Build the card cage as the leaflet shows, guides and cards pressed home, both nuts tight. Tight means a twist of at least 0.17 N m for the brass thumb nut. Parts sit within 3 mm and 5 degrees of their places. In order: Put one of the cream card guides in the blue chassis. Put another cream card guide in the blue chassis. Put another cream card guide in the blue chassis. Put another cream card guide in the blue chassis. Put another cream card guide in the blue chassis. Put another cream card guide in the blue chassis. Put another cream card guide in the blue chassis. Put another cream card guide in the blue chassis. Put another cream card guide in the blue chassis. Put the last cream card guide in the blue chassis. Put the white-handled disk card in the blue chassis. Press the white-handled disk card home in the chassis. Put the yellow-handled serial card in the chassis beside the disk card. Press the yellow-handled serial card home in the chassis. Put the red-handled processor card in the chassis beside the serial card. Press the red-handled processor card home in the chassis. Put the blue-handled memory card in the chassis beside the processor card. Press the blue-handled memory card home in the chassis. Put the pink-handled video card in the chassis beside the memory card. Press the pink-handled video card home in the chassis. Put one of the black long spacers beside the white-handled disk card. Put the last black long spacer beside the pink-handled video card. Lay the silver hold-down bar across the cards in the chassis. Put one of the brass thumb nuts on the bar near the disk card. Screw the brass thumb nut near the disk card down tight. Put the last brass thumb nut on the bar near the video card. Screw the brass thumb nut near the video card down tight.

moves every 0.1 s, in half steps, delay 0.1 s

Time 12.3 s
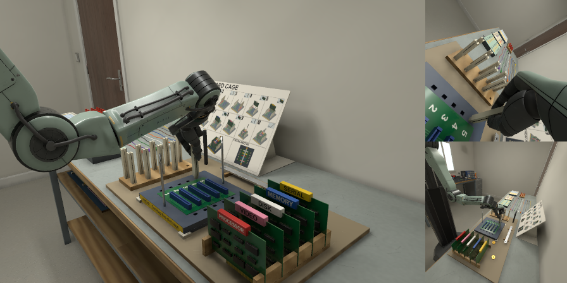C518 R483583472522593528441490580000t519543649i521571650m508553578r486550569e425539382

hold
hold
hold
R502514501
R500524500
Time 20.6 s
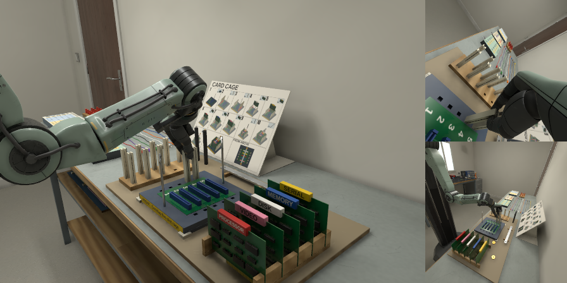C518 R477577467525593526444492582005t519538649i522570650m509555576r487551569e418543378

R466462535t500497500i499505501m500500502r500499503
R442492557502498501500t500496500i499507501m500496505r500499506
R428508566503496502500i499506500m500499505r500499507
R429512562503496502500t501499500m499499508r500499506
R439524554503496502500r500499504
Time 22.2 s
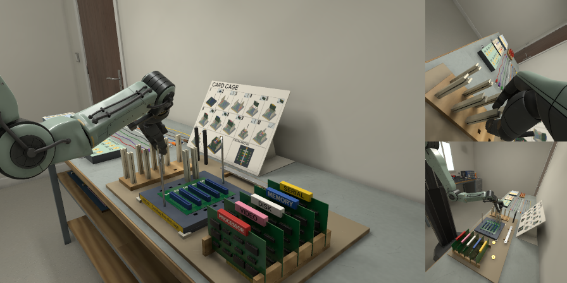C518 R455582488522593529440489580010t520535649i521577650m508552589r487548579e412543383

hold
Rt500505500i501495500
Rt500505500i500495500
Rt500505500i500495500
Rt500503499i500497499
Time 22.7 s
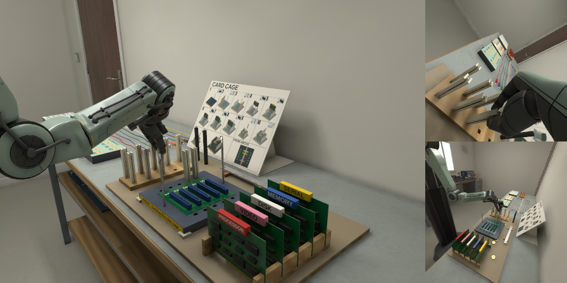C518 R455582488522593529440489580002t520541649i522571651m508552589r487548579e412543383

Rt501506497i501494497m500500496r500500497
R500498500r500500496
R500480500t501509498i501492498m500500496
R502462497m500500496r500500497
R514454481m500500496r500500497
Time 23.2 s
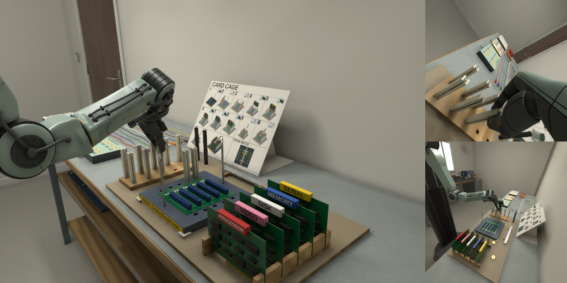C518 R455577488522593529440489579000t520542649i521571650m508553584r487548575e412543383

R527458460
R540478440m500500496r500501497
R547498428
R549508424
R547508430m500501498r500501498
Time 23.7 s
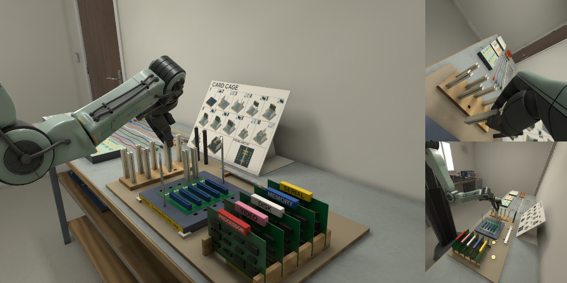C518 R466572471522593530440488579000t520542649i521570650m508553579r487549571e414544377

R536512445
R526514462
R513510482
R504502495
hold
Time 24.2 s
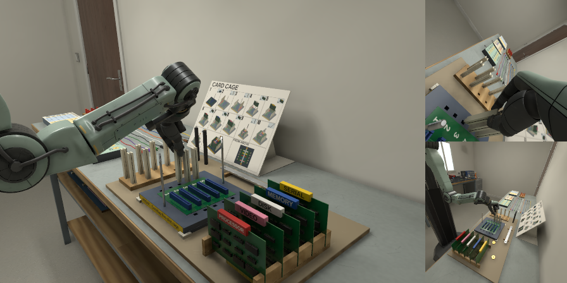C518 R472575462521593530440488579001t520542649i521570650m508554578r487550570e415544374

hold
R499502502497502500500
R499506502496504499500
R499508502
R497510500
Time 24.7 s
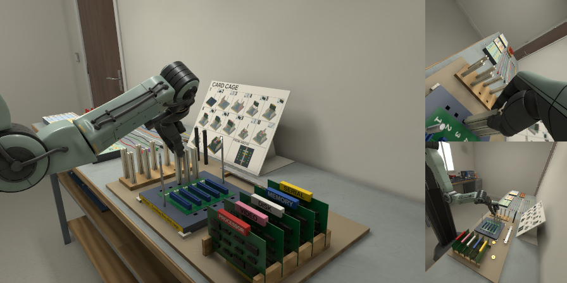C518 R472576462522594527442491581001t520542649i521570650m508554578r487550570e415544374

R498522499
R500532500
R500538500
R500534500
R498522499
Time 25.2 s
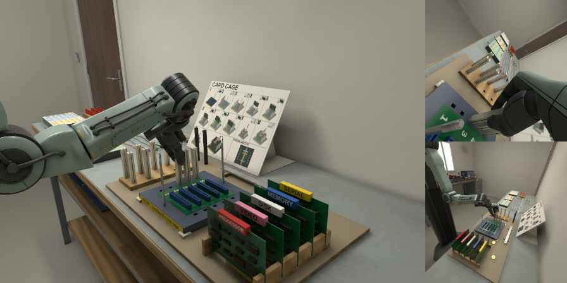C518 R471583462522594527442490581001t519542649i521570650m508554578r487550570e413545373

hold
R500504500
hold
hold
R500512500
R500522500
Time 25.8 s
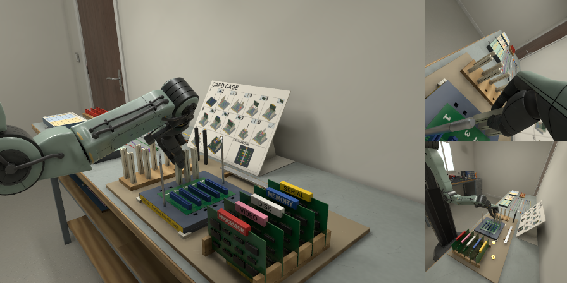C518 R471584462523593527442490581001t519542649i521570650m508554578r487550570e413545373

R500528500
R501534498
hold
hold
R502526501
hold
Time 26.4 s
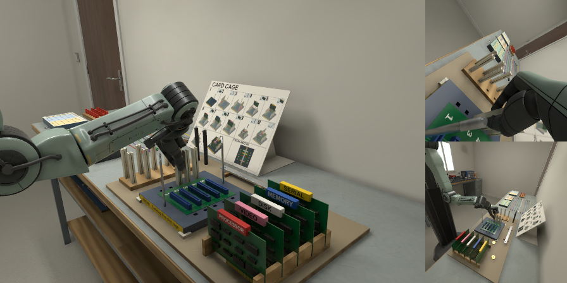C518 R471586463523593528442490581002t519541649i521569650m508555575r487550570e413545373

R503522500t501507498i501495498m500499502r500501500
R501502498t500502500i500498500m500500501r500501500
R503476500t500499500i500501500r500499500
R502450501r500499500
R499430502t500499500i500500499
R490428503t500499500i500501500
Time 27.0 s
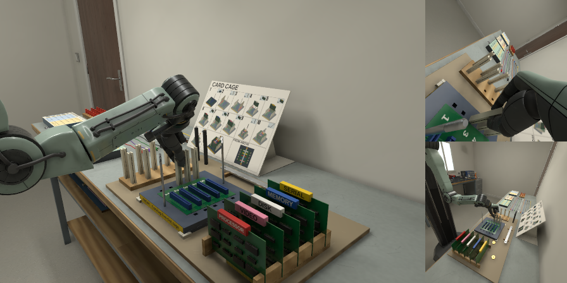C518 R472579463522594527442491581004t518540649i521571650m508555576r487550570e414545374

R480436513t500497500i499503500
R456466532502498501500t501494499i499507500m500499503r500499503
R431494548t501495499i499505500m500499505r500499506
R419508554t501498500m500498508r500499507
R418510553502498501500i500501500m500500505r500500506
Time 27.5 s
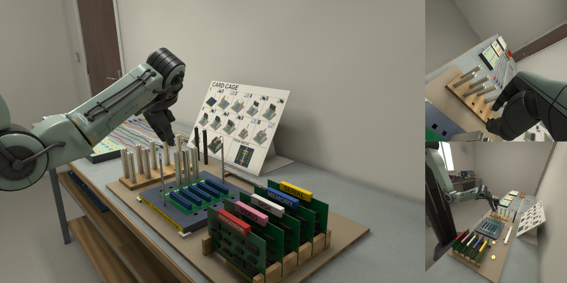C518 R462568469522593528441490580011t519535649i521576650m508554579r487549573e412545376

R428522546m500499507r500500504
R442532537m500499505
R467540520m500499504
R491540506m500500502r500500501
R500538500
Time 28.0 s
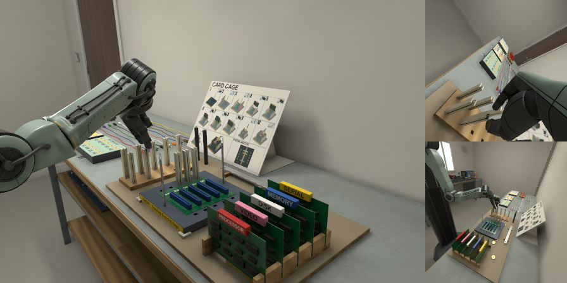C518 R445576480522594528441490580011t519535649i521577650m508552589r487549579e405546375

R501532498503500500500
R501520498
hold
hold
hold
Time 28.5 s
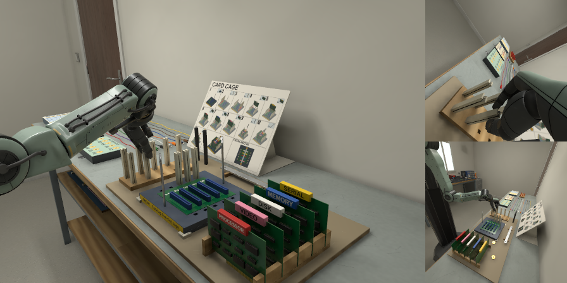C518 R445582480522593529441489580011t519535649i521577650m508552589r487549580e404546374

Rt500505499i500497500
Rt500507499i500495500
hold
Rt500504500i501495500
Rt500503500i501495500
Rt500499500i500499500
